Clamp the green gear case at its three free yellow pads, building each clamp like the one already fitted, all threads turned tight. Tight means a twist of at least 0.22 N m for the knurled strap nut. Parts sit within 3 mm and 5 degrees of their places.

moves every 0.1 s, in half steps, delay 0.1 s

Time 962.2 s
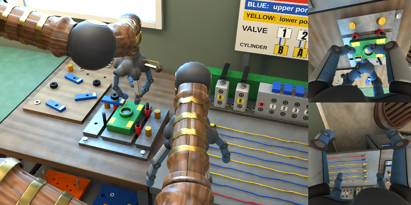C538 R517685413500600500466500594195t500390679i609500679m500609679r391500679e493624312 L474704529498600503529504404000t500545679i530500679m500526614r470500679e462599429

L452510598506518500500e512530576
L452510598506520500500e508532577
L452510598506520500500e504536576
L453506597506520500500e502532576
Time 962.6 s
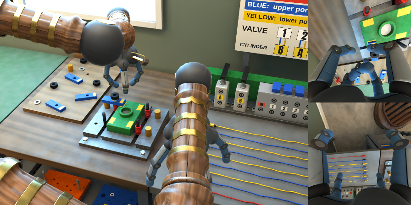C538 R517685413500600500466500594195t500390679i609500679m500609679r391500679e493624312 L463707550498600508514508401000t500545679i530500679m500526614r470500679e464606445

L453508595508520500500e498534577
L453508595508520500500e494534578
L451508596508520500500e491532581
L451508596508520498500e487530582
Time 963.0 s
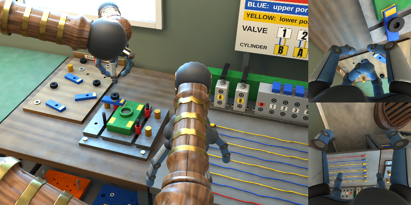C538 R517685413500600500466500594195t500390679i609500679m500609679r391500679e493624312 L453708572499599513499513401000t500545679i530500679m500526614r470500679e464613462

L451508596508520498500e483530583
L451508596506520498500e479526586
L453508595506520498500e476524587
L455508595508518498500e473522586
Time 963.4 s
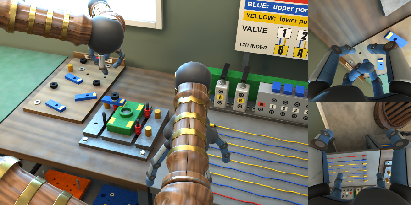C538 R517685413500600500466500594195t500390679i609500679m500609679r391500679e493624312 L443711593502599517484517403000t500545679i530500679m500526614r470500679e460619481

L453508595508516498500e469520585
L453508595508516498500e463518588
L452510593506516498500e458514590
L454512591505514497500e455514587
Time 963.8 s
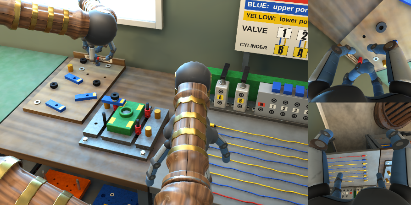C538 R517685413500600500466500594195t500390679i609500679m500609679r391500679e493624312 L433713614505598520471521407000t500545679i530500679m500526614r470500679e453622501

L461518579505510497500e456514574
L471524562504506499500e460514558
L485524535504504499500
L493520512
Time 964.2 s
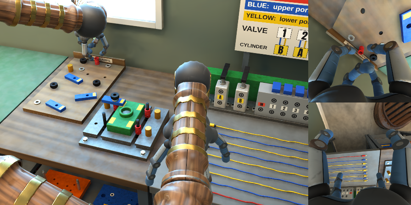C538 R517685414500600500466500594195t500390679i609500679m500609679r391500679e493624312 L424717632507597521463523410000t500545679i530500679m500526614r470500679e443625518

L498508501
hold
hold
L499498498
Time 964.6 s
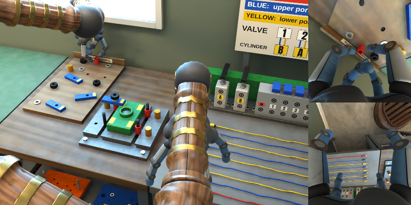C538 R517685414500600500466500594195t500390679i609500679m500609679r391500679e493624312 L423720634508597522463524410000t500545679i530500679m500526614r470500679e441627519

L499500498
L501506498
L503516497
L501524498
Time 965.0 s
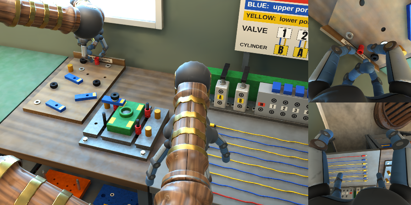C538 R517685414500600500466500594195t500390679i609500679m500609679r391500679e493624312 L424721634508597523463524410000t500545679i530500679m500526614r470500679e441627519

L499528498
L498522499
L499514498
hold
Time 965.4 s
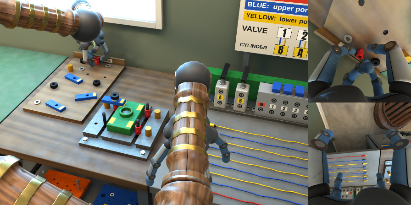C538 R517685414500600500466500594195t500390679i609500679m500609679r391500679e493624312 L424727634508597522463524410000t500545679i530500679m500526614r470500679e439630520

hold
hold
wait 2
L499496496
hold
